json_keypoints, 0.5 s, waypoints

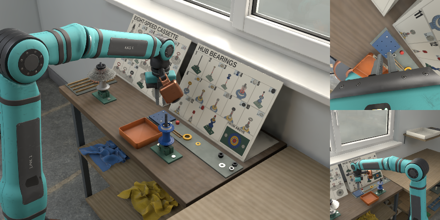R 663 144 92, 0 0 -100, 89 -46 0, 14. Camera -57 -912 873, 48 69 -54, 82 -58 0
{"arm": {"points": [663.7, 144.7, 212.3, 648.3, 152.1, 92.4, 678.6, 136.5, 92.3]}}

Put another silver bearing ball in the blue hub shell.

{"arm": {"points": [692.3, 163.8, 159.0, 675.7, 169.0, 39.1, 708.4, 159.3, 39.0]}}
